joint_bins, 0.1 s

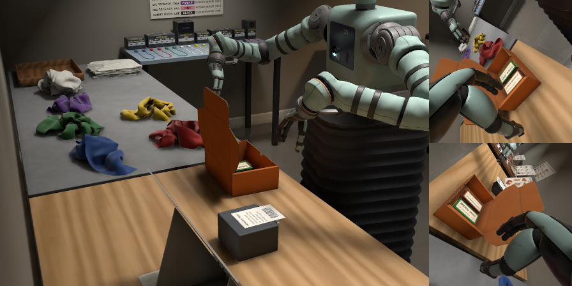R joints 40 50 -28 104 107 -80 -24, 477 -154 216, 23 10 -97, 8 99 12, 50, tips 13 8 104, 18 71 105, 3 71 105. L joints 0 68 -1 128 108 -76 -24, 345 284 192, 20 4 -98, -26 97 -1, 65, tips 13 -1 104, 17 -78 105, 3 -78 106. Torso joints 321. Base. Camera 768 1468 686, -16 -92 -37, -98 18 -2

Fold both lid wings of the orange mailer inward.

130 121 129 125 142 112 116 160 128 128 128 128 128 128 128 128 128 128 128 128 128 128 128 128 206 128 128 128 128 128 128 128 128 128 129 128 128 128
